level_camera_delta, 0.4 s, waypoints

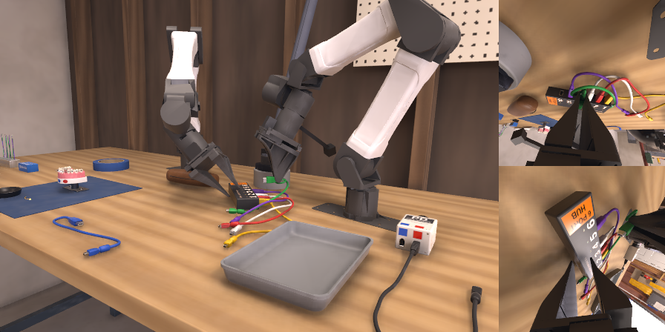R -38 195 775, 64 71 -29, 75 -66 6, 27. L 72 172 801, -46 88 -7, 17 1 -99, 8. Camera 226, 0 18 98, 100 -2 0

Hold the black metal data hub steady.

R501503500500501500500 L490514499499499498492
